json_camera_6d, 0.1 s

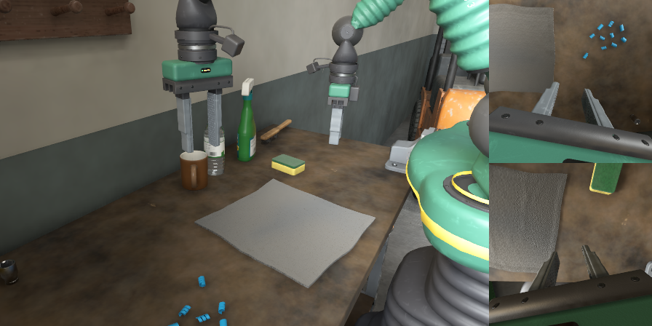R 241 -71 938, -1 92 39, 33 -37 87, 44. L -79 -39 640, -1 92 39, -80 23 -56, 44. Camera 478, 2 -92 -40
{"right": {"position": [0.241, -0.071, 0.938], "rotation": [-0.944, -0.140, 0.300, 0.331, -0.369, 0.868], "gripper": 0.044}, "left": {"position": [-0.079, -0.039, 0.640], "rotation": [0.603, 0.320, -0.731, -0.798, 0.231, -0.557], "gripper": 0.044}}

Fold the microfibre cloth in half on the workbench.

{"right": {"position": [0.218, -0.071, 0.946], "rotation": [-0.980, -0.092, 0.174, 0.196, -0.381, 0.903], "gripper": 0.044}, "left": {"position": [-0.079, -0.041, 0.669], "rotation": [0.463, 0.361, -0.809, -0.886, 0.169, -0.432], "gripper": 0.044}}
